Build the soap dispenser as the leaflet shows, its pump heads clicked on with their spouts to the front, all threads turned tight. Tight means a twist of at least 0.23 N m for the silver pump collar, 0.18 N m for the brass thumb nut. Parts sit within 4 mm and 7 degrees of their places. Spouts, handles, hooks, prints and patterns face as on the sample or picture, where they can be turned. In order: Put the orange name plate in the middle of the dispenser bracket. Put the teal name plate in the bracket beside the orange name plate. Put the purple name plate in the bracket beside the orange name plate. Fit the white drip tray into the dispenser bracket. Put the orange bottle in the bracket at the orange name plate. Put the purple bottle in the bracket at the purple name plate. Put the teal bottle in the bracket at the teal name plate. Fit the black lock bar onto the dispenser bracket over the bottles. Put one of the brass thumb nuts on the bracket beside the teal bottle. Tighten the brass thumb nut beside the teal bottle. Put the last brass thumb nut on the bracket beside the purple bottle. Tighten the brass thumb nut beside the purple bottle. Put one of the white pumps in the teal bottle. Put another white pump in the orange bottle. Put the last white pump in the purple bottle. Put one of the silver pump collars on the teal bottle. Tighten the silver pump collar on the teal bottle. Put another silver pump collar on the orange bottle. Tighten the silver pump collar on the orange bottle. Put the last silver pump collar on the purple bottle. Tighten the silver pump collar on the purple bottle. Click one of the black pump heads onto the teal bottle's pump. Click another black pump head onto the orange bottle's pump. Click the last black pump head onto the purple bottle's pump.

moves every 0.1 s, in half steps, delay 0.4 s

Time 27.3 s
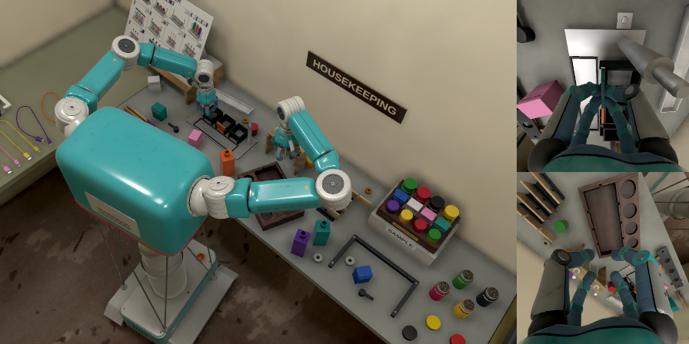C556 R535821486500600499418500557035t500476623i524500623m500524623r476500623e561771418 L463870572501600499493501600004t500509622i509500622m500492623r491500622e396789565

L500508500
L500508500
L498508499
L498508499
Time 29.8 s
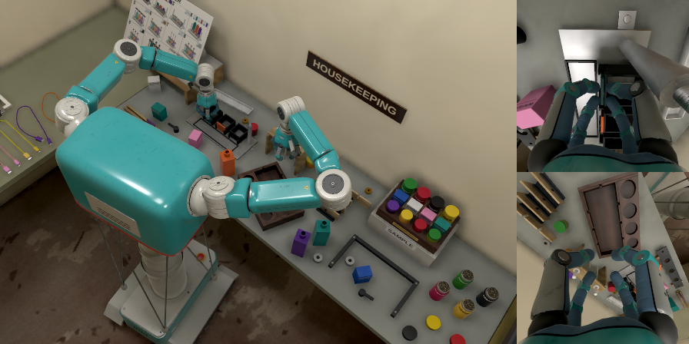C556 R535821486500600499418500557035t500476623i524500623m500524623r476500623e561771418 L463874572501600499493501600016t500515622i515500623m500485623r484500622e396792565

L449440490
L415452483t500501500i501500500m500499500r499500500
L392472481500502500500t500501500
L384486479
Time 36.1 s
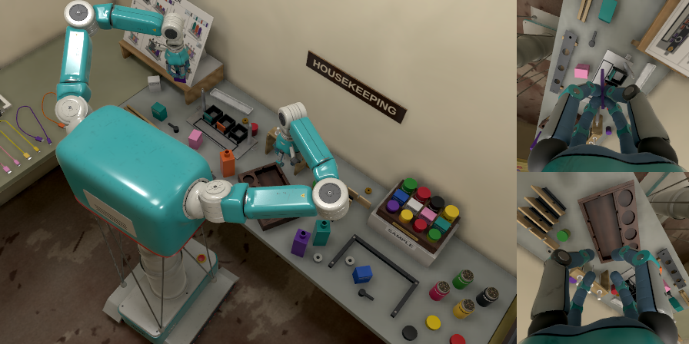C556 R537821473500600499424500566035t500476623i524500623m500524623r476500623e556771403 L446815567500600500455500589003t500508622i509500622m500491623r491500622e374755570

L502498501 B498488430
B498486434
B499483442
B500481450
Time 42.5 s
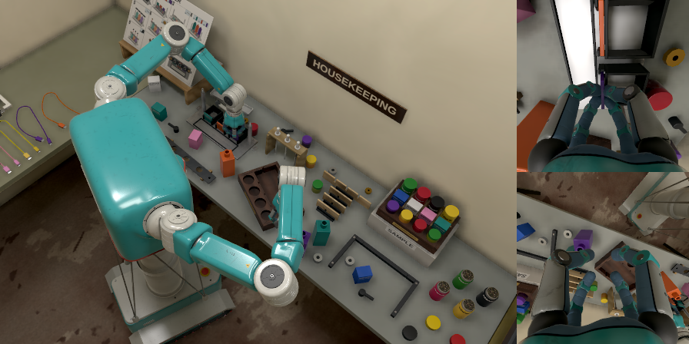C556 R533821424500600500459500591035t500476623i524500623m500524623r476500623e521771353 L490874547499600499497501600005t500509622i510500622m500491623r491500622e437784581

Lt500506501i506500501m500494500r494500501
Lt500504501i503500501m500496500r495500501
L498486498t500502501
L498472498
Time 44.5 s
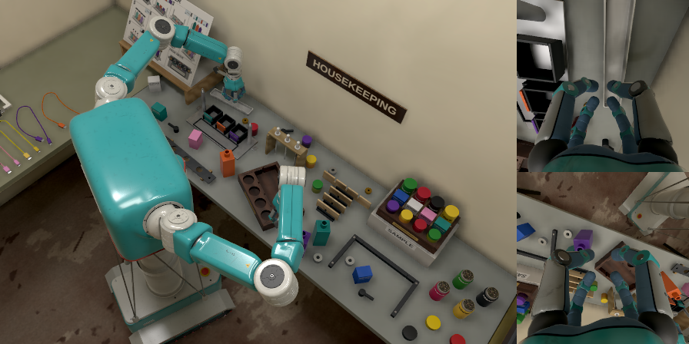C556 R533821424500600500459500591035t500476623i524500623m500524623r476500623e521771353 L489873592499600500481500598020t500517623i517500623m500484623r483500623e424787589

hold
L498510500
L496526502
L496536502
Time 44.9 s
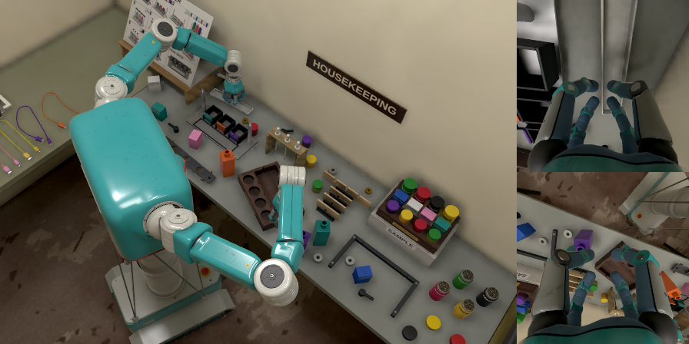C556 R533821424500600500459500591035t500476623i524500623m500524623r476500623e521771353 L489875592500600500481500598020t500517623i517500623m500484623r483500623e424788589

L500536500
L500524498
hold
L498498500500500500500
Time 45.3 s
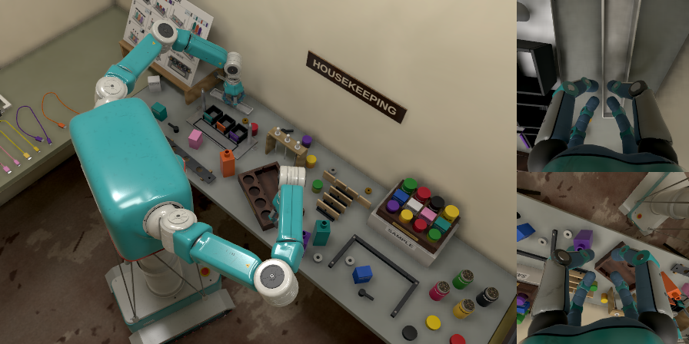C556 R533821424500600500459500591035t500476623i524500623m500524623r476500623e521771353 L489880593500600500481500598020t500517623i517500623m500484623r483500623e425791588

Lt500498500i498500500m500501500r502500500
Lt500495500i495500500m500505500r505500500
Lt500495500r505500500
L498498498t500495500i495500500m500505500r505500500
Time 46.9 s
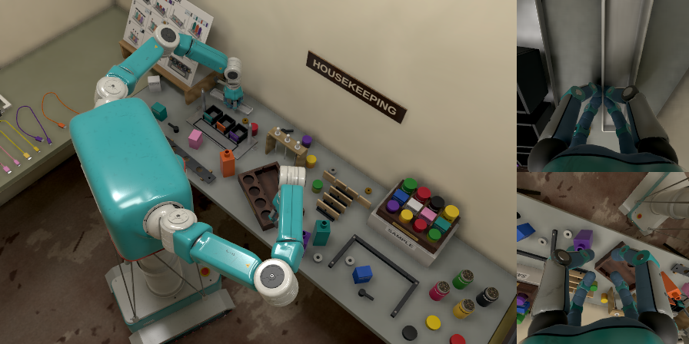C556 R533821424500600500459500591035t500476623i524500623m500524623r476500623e521771353 L489884593500600500481500598001t500507622i507500622m500492622r493500622e426793588

L498448500
L498430498
L498408496
L496392492
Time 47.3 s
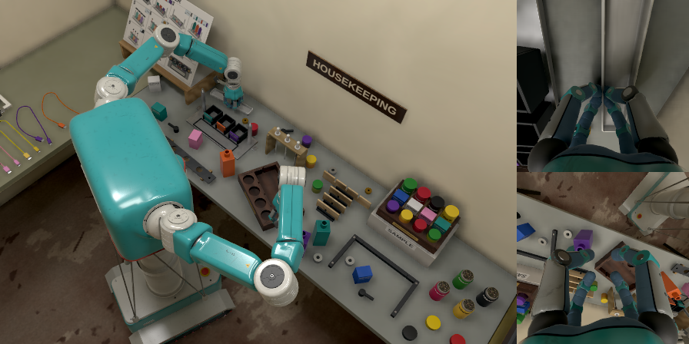C556 R533821424500600500459500591035t500476623i524500623m500524623r476500623e521771353 L489882593500600500481500598001t500507622i507500622m500492622r493500622e425791588

L489386473
L481396451500502500500
L474416427500506500500
L467440406500510502500
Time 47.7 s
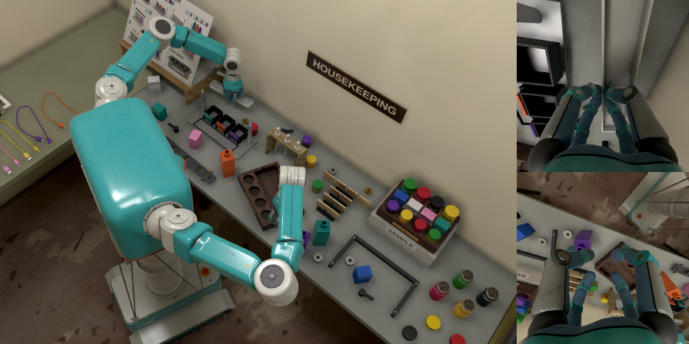C556 R533821424500600500459500591035t500476623i524500623m500524623r476500623e521771353 L489862592500600500481500598001t500507622i507500622m500492622r493500622e421781590

L461464396500510502500e488468495
L462484392500510500500e496474494
L462506392498510500500e510488493
L463528400498510502500
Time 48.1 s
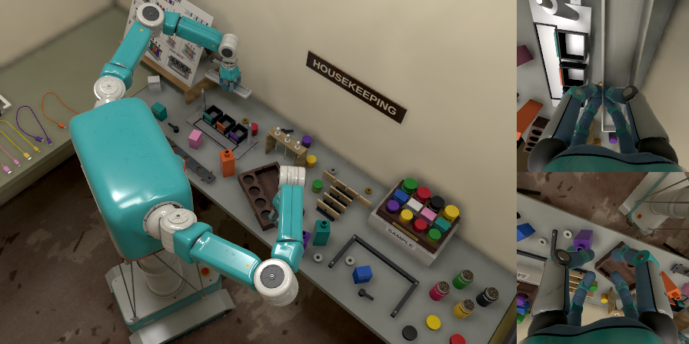C556 R533821424500600500459500591035t500476623i524500623m500524623r476500623e521771353 L484846579501600501484499599001t500507622i507500622m500492622r493500622e415770590

L474550425500508500500
L483568449
L489580471
L495584486
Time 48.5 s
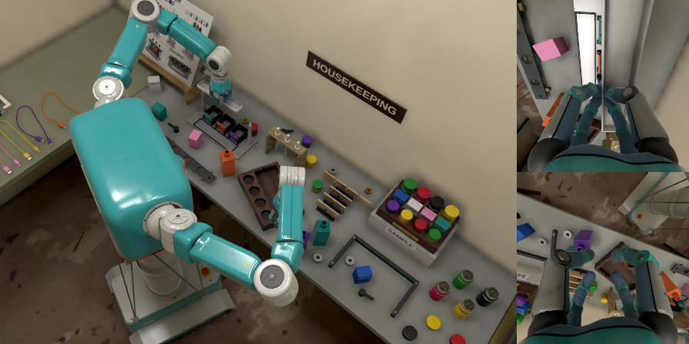C556 R533821424500600500459500591035t500476623i524500623m500524623r476500623e521771353 L476844556500600500492500600001t500507622i507500622m500492622r493500622e416767589

L498582496
L498576500e520544497
L498560500e516532497
L500538500
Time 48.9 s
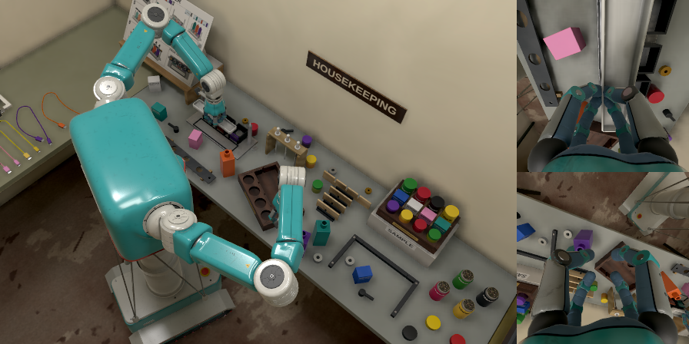C556 R533821424500600500459500591035t500476623i524500623m500524623r476500623e521771353 L473860546500600500495500600001t500507622i507500622m500492622r493500622e423776588

L500516500500500500500
hold
hold
hold
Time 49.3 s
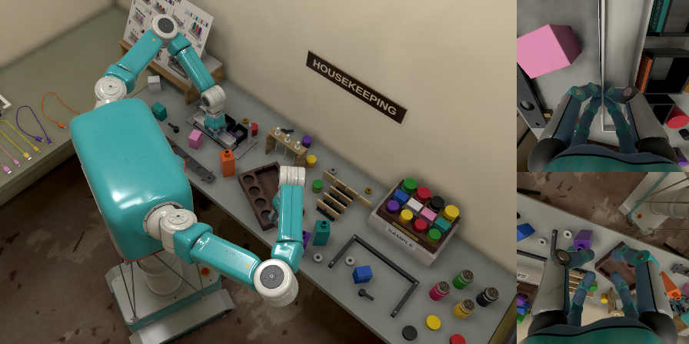C556 R533820424500600500459500591035t500476623i524500623m500524623r476500623e521771353 L472876546500600500495500600001t500507622i507500622m500492622r493500622e427784587

hold
L498498500502500498500
L498502500506500492500
L500506500513498489500
L500508498513498487500
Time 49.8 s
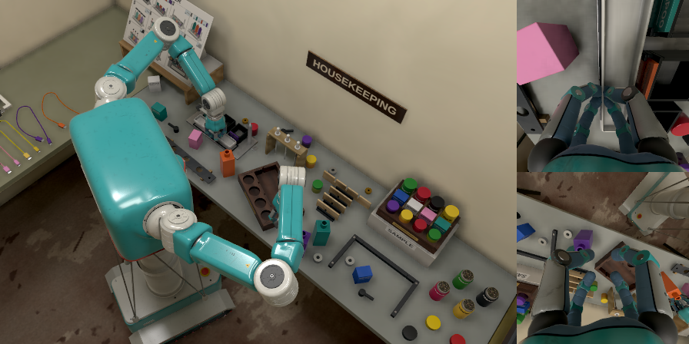C556 R533821424500600500459500591035t500476623i524500623m500524623r476500623e521771353 L472877546500600500495500600001t500507622i507500622m500492622r493500622e427784587

L500508498511500489500
L498508498506500492500
L496508498504500496500
L496506498498500502500t500480485m500530474
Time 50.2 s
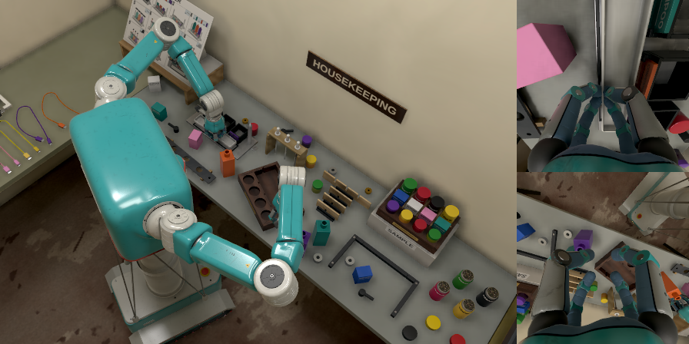C556 R533821424500600500459500591035t500476623i524500623m500524623r476500623e521771353 L473879546506600506494494600001t500507622i507500622m500492622r493500622e428785587

L498502498489500509500
L500500500485500513500
L500502502485500513500
L500504502489500509500e504498498
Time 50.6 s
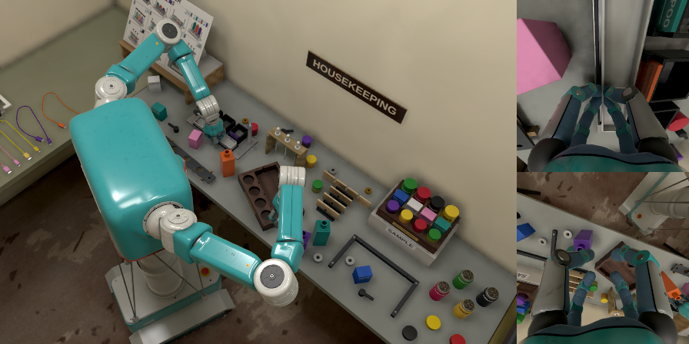C556 R533821424500600500459500591035t500476623i524500623m500524623r476500623e521771353 L473881545511599510494491599001t500507622i507500622m500492622r493500622e428787587

L500504500494500504500
L500498500502500498500
hold
L498498498
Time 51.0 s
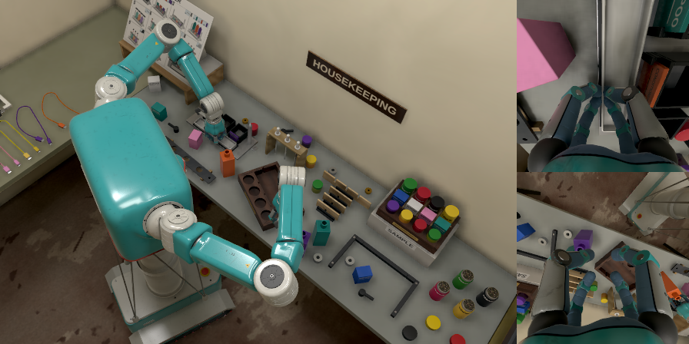C556 R533821424500600500459500591035t500476623i524500623m500524623r476500623e521772353 L473882545501600499494501600001t500507622i507500622m500492622r493500622e428787587

L498498498500500500500
hold
hold
Lt500484489i476499482m500524482r524499482
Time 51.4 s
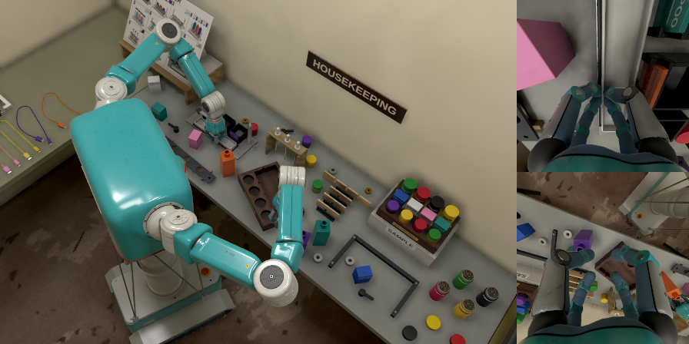C556 R533821424500600500459500591035t500476623i524500623m500524623r476500623e521772353 L473881545502600500494500600001t500507622i507500622m500492622r493500622e428786587

Lt500494497i491500495m500509495r509500495
Lt500501500i501500500m500499500r499500500
Lt500502500i502500500m500498500r498500500
Lt500503500i503500500m500497500r497500500
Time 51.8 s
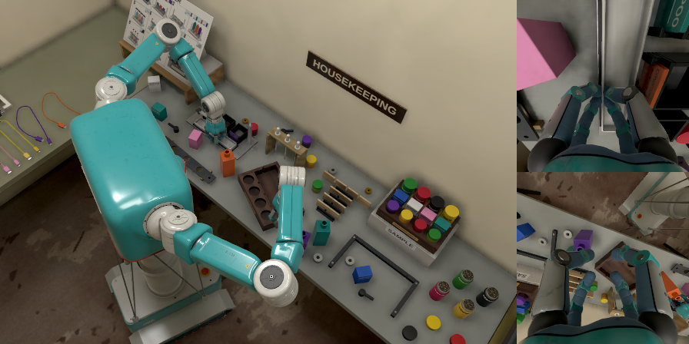C556 R533821424500600500459500591035t500476623i524500623m500524623r476500623e521772353 L473881545502600500494500600001t500507622i507500622m500492622r493500622e428786587

Lt500504500i504500500m500496500r496500500
Lt500503500i504500500m500496500
Lt500503499i504500500m500496500r497500499
Lt500501499i504500500
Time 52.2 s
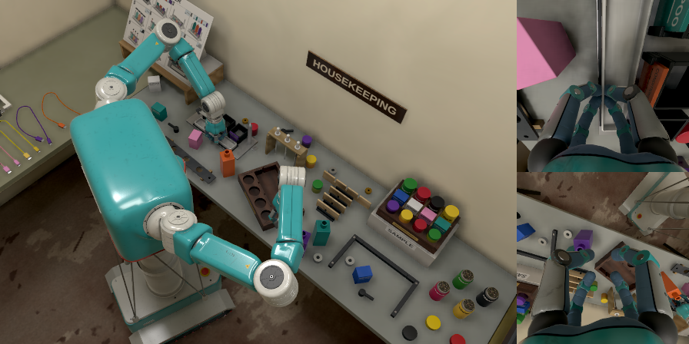C556 R533821424500600500459500591035t500476623i524500623m500524623r476500623e521772353 L473881545502600500494500600006t500510623i509500622m500490622r490500623e428786587

Lm500499500r499500500
L500496500i501500500
L500482500498500502500t500501501i500500501r499500501
L502466500496500504500i500500501m500499501
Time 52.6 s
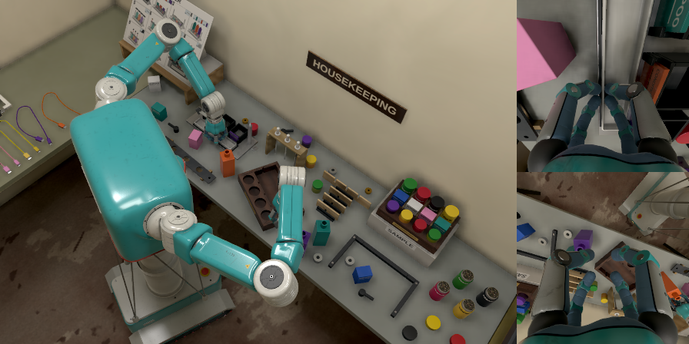C556 R533821424500600500459500591035t500476623i524500623m500524623r476500623e521772353 L473882545502600500494500600013t500513622i513500622m500487622r487500622e428786587

L502446496t500501501r499500500
L505430490498502502500t500501501
L512414469500512500500r499500500
L519406445500526500500t500505500i505500500m500496500r495500500
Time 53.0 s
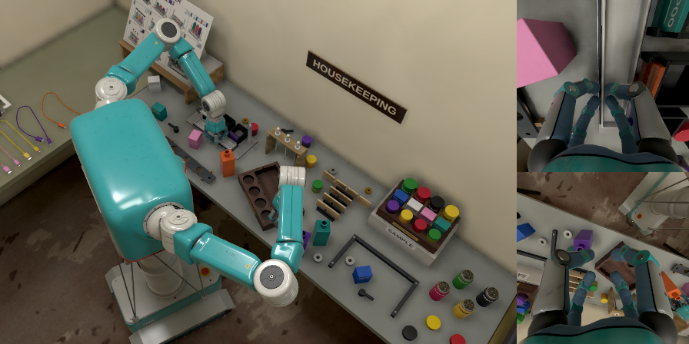C556 R533821424500600500459500591035t500476623i524500623m500524623r476500623e521772353 L473877545500600498494502600015t500514623i514500623m500486623r486500623e428784587

L526410425500534502500t500510500i511500500m500490500r490500500
L529416413500536502500
L531420411500536500500
L531426413500536500500
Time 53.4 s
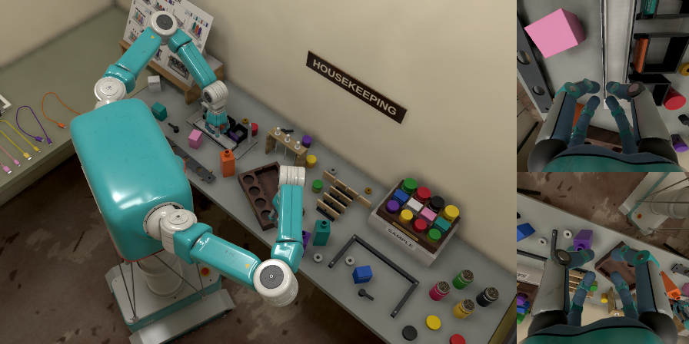C556 R533821424500600500459500591035t500476623i524500623m500524623r476500623e521772353 L476861539500600498503502600018t500516623i515500623m500485623r485500623e428775585

L526458421498534502500t500501500e555482449
L522494433498528502500e550498455
L512518461500516500500
L503528486
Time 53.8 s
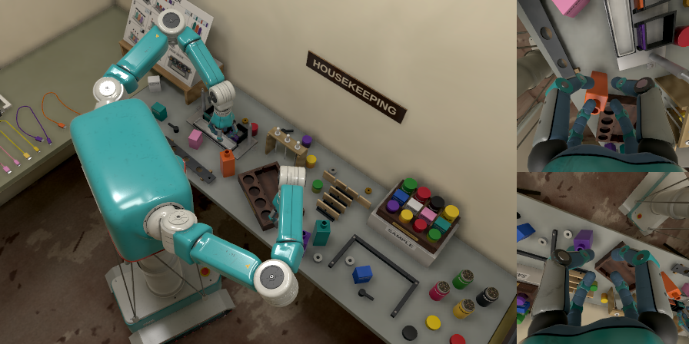C556 R533821424500600500459500591035t500476623i524500623m500524623r476500623e521772353 L483843520499600499531502595035t500525623i525500623m500476623r476500623e440767575

L500518498
hold
L498498500
hold
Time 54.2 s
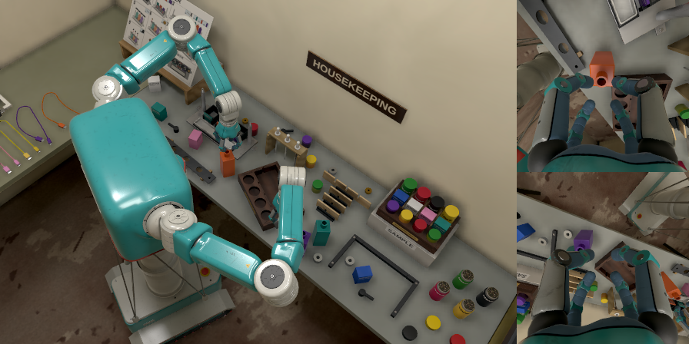C556 R533821424499600500459500591035t500476623i524500623m500524623r476500623e521771353 L486846510497600499544502590036t500525623i525500623m500475623r476500623e448768568

L498498500
hold
L496502498500500498500
L494512494502500496500
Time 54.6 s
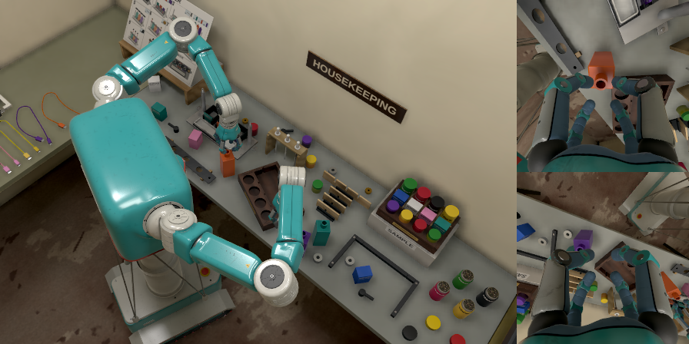C556 R533821424500600500459500591035t500476623i524500623m500524623r476500623e521771353 L486847510498600498543503590036t500525623i525500623m500475623r476500623e448769568

L494524494502500496500
L494532496
L496532498502500498500
L498524498
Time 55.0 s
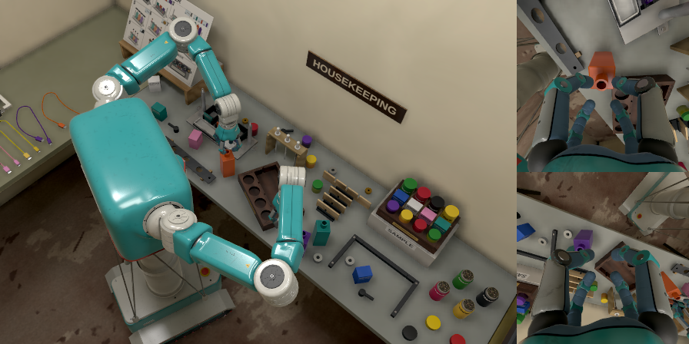C556 R533821424500600500459500591035t500476623i524500623m500524623r476500623e521771353 L486848510499600499543501590036t500525623i525500623m500475623r476500623e449769568

L498516498
hold
hold
Lt500495500i496500500m500504500r503500500
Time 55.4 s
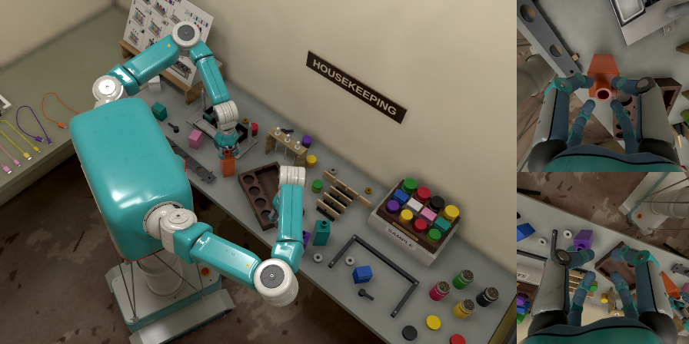C556 R533821424500600500459500591035t500476623i524500623m500524623r476500623e521771353 L485855509500600500543500590036t500525623i525500623m500475623r476500623e450773567

Lm500505500r504500500
L500498500t500495500i496500500m500505500
Lt500495500i495500500m500505500r504500500
Lt500495500m500505500r504500500
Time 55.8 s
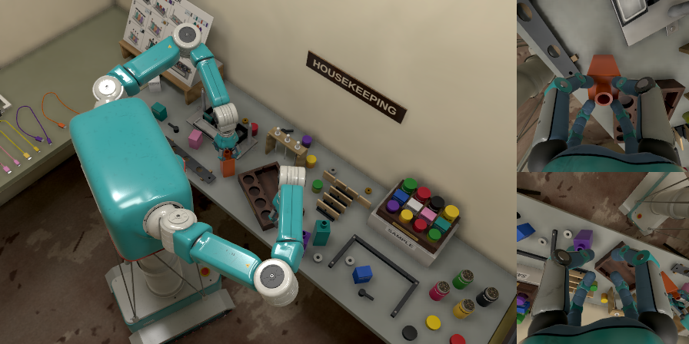C556 R533821424500600500459500591035t500476623i524500623m500524623r476500623e521771353 L485856509500600500543500590033t500523623i524500623m500476623r476500623e451774567

Lt500495500i495500500m500505500r504500500
Lt500495500i495500500m500505500r504500500
Lt500499500i495500500r504500500
Li495500500m500501499r504500500
